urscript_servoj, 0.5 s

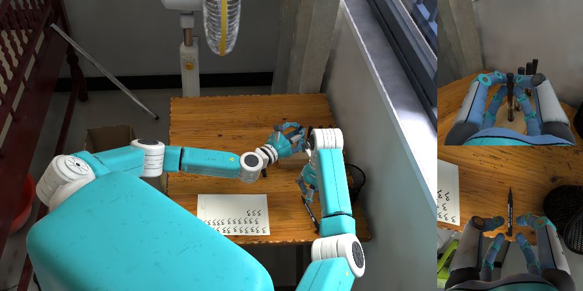R joints 69 7 -27 59 38 -109 121, 567 -71 747, -1 0 -100, 18 -98 0, 30, tips 0 -21 123, 22 0 123, 0 22 123, -22 0 123. L joints 58 22 -60 71 -41 -46 -126, 710 69 798, 99 -16 1, -12 -70 71, 13, tips 0 13 122, 14 0 122, 0 -13 122, -14 0 122. Torso joints 296. Base. Camera -204 -346 1773, 53 43 -73, 62 -78 0
servoj([1.2009, 0.1257, -0.4714, 1.0360, 0.6570, -1.9029, 2.1041]) # right
rq_move(195) # right
set_thumb([0.000, -0.021, 0.123]) # right
set_index([0.022, 0.000, 0.123]) # right
set_middle([0.000, 0.022, 0.123]) # right
set_ring([-0.022, 0.000, 0.123]) # right
servoj([1.0119, 0.3756, -1.0485, 1.2418, -0.7127, -0.8063, -2.2060]) # left
rq_move(228) # left
set_thumb([0.000, 0.013, 0.122]) # left
set_index([0.014, 0.000, 0.122]) # left
set_middle([0.000, -0.013, 0.122]) # left
set_ring([-0.014, 0.000, 0.122]) # left
set_torso([0.296])
set_base([0.000, 0.000, 0.0000])

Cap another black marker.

servoj([1.2018, 0.1250, -0.4709, 1.0344, 0.6578, -1.9040, 2.1033]) # right
rq_move(188) # left
set_thumb([0.000, 0.024, 0.122]) # left
set_index([0.024, 0.000, 0.122]) # left
set_middle([0.000, -0.024, 0.122]) # left
set_ring([-0.024, 0.000, 0.122]) # left
set_base([0.000, 0.000, 0.0004])
